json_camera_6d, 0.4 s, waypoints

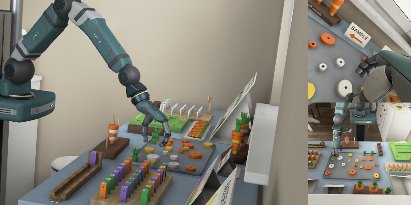R 0 130 1755, -10 98 18, 87 18 -46, 49, tips 15 15 124, 24 79 125, 7 79 125. Base. Camera 515, 10 -98 -18
{"arm": {"position": [0.000, 0.130, 1.755], "rotation": [0.479, -0.113, 0.870, 0.872, 0.176, -0.457], "gripper": 0.049, "thumb": [0.015, 0.015, 0.124], "index": [0.024, 0.079, 0.125], "middle": [0.007, 0.079, 0.125]}, "base": [0.000, 0.000, 0.000]}

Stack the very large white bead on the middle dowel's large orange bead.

{"arm": {"position": [-0.004, 0.180, 1.764], "rotation": [0.479, -0.113, 0.870, 0.872, 0.173, -0.457], "gripper": 0.049, "thumb": [0.015, 0.014, 0.124], "index": [0.024, 0.079, 0.125], "middle": [0.007, 0.080, 0.125]}, "base": [0.000, 0.000, 0.000]}
